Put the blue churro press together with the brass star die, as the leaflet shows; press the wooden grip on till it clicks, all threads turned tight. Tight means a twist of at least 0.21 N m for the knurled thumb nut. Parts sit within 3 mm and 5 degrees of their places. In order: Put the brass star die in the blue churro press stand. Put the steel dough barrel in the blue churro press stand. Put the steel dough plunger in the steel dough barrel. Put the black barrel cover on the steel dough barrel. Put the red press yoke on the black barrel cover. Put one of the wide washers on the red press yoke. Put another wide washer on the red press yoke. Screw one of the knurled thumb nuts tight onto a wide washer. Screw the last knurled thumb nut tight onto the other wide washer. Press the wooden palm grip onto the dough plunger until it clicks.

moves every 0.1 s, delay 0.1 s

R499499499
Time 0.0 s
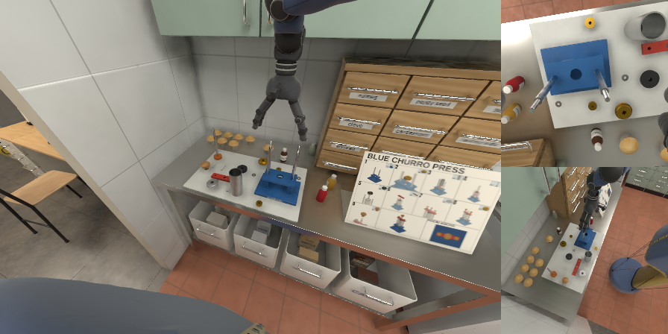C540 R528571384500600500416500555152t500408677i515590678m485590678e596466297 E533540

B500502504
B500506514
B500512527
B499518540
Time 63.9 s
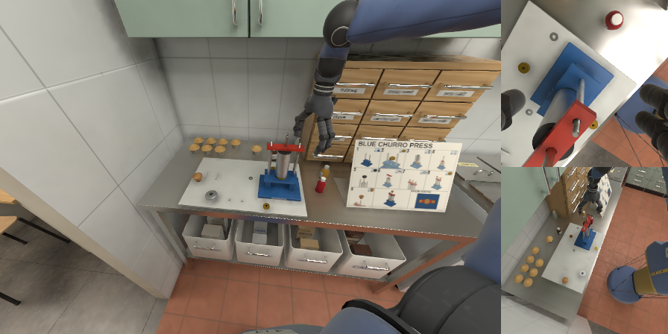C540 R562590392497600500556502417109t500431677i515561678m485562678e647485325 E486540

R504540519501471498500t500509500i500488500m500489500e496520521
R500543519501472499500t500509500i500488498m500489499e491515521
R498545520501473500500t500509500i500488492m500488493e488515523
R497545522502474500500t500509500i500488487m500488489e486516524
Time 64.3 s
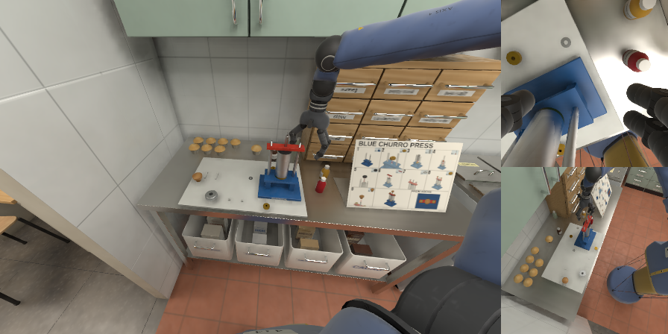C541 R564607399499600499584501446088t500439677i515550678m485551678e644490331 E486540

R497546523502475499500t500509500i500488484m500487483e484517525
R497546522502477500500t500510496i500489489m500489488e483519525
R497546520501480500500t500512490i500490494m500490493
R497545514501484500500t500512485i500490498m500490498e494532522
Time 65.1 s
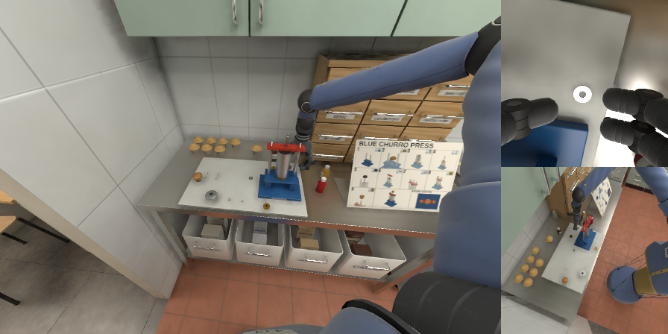C541 R562647415500600499600500500035t500467659i515524660m485525660e635512351 E486540

R498501498501500500500t500505500e503508501
Rt500506500
R499498499t500503499m500499499
Rt500504498i500497498m500497498
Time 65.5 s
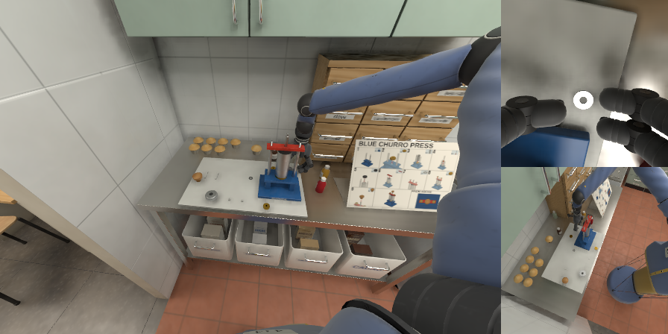C541 R562649415500600500600500500027t500473659i515522660m485522660e636513351 E486540

Rt500500499i500499500m500499500
R499500498t500502500i500498500m500498500
R498506497t500499501i500501501m500501501e504515503
R498511497t500502501i500499500m500499500e507524504
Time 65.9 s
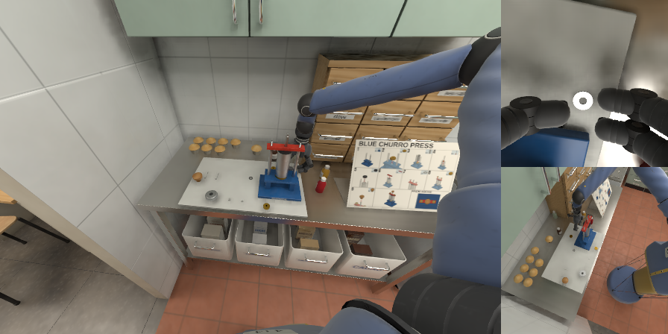C541 R562649415500600500600500500022t500476657i515521660m485521660e637516351 E486540

R499513498t500502501e505523504
R499510498t500502500m500499500e503517503
R499505498t500504500i500496500m500496500e503515502
R499501498t500504500m500495500e504513501
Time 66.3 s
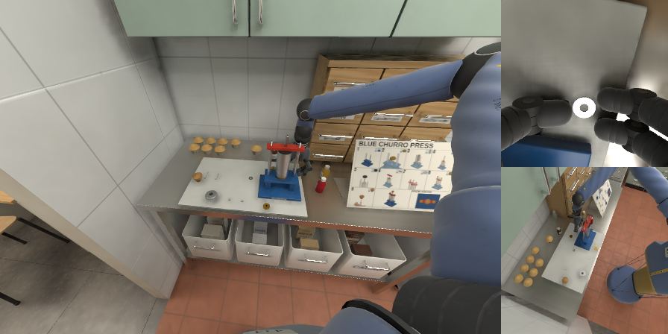C541 R562655414500600500600500500020t500478658i515520659m485520660e638522352 E486540

Rt500504501i500496501e502509501
Rt500504501i500496501m500496501
Ri500496500m500496500
Rt500504500i500495500m500495500
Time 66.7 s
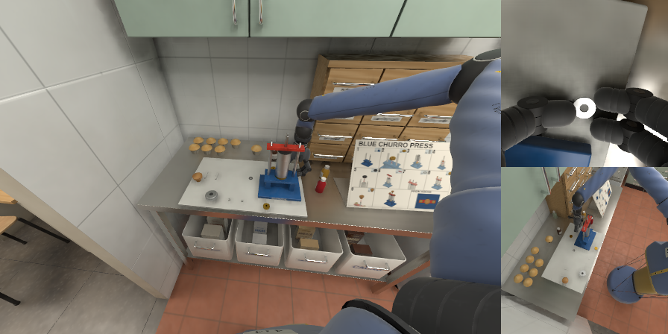C541 R562655414500600500600500500012t500482659i515517660m485515660e639524352 E486540

Rt500504500i500495500m500495500
Rt500501500i500499500m500499500
R499498498t500501499i500499499m500499499e502506500
R499494498t500503497i500498498m500498498e504507499
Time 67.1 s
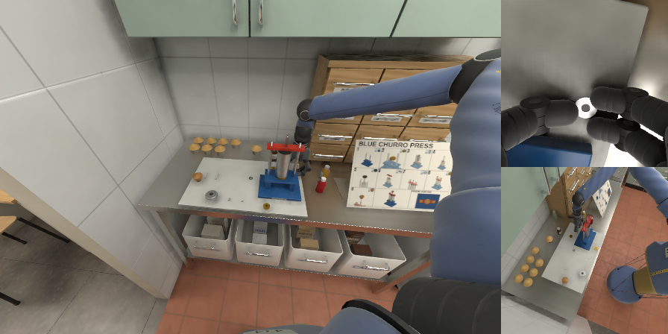C541 R562654414500600500600500500008t500483659i515514660m485513661e640525352 E486540

R499490499t500504497i500497498m500497498
R499487499
R499486498t500505498i500496498m500496498
R499487498
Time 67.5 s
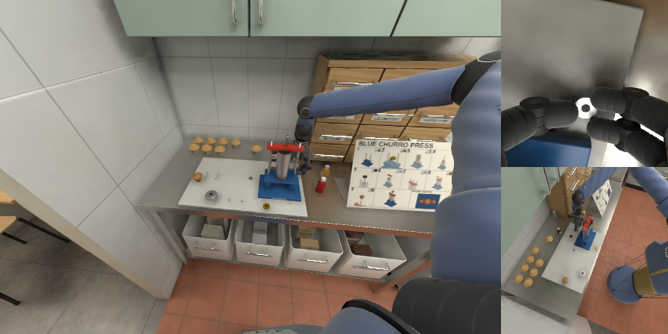C541 R562651414500600500600500500008t500483658i515514660m485513660e641524351 E486540

R499492499
hold
hold
hold
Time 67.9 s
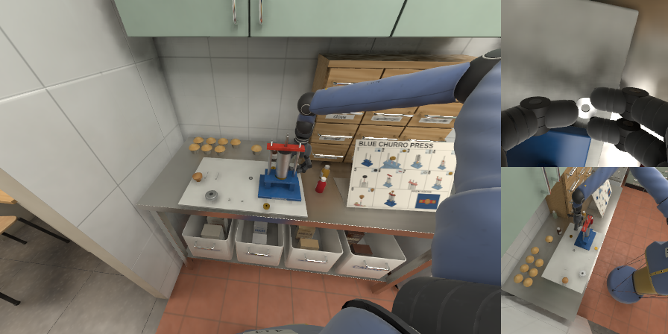C541 R562648414500600500600500500008t500483659i515514660m485513660e641523351 E486540

R500488498500501500500
R500475496500503500500
R500463492500506500500
R501455488500509500500e508484488
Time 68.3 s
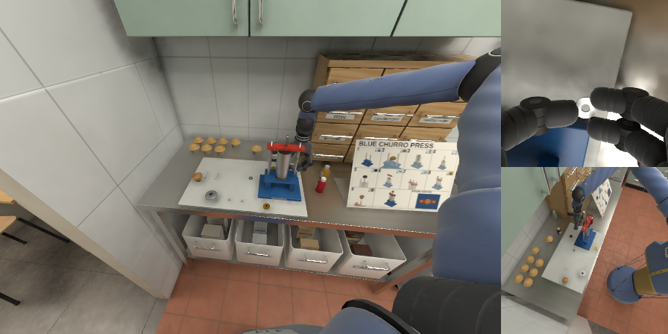C541 R562641413499600500600501496008t500483659i515514660m485513660e643520348 E486540

R501450484500512500500e509482486
R501449480499514499500e510484485
R502451479499516499500e510485485
R502451480499516499500e509485485
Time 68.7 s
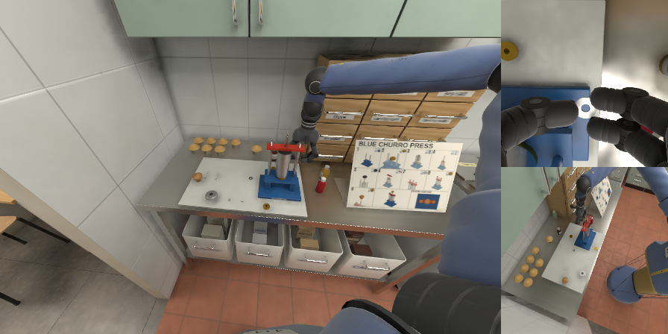C541 R563620406499600501597501477008t500483659i515514660m485513660e649512340 E486540

R500451481499516500500e507484486
R498452481499517500500e502477486
R495451481499519499500e496466485
R489451480499521499500e491460485
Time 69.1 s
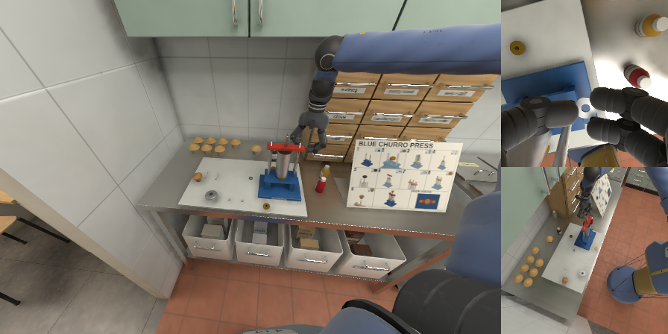C541 R563600398499600501588501453008t500483659i515514660m485513660e650501333 E486540

R481455479499522499500e485454484
R476463479499522500500e480452485
R477478482499519500500e483469492
R481493487499514500500e490489501
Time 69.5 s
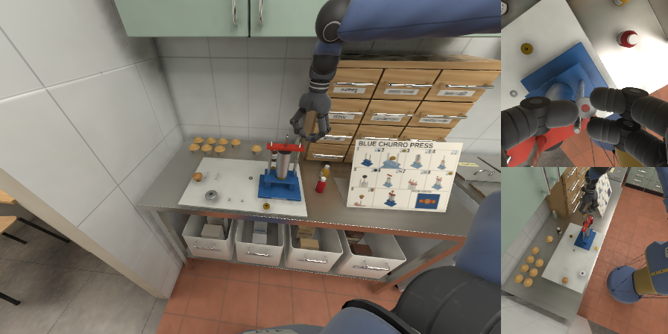C541 R557584391500600501571501430008t500483659i515514660m485513660e645486327 E486540

R490507493499508500500
R497512498
R499509499
hold
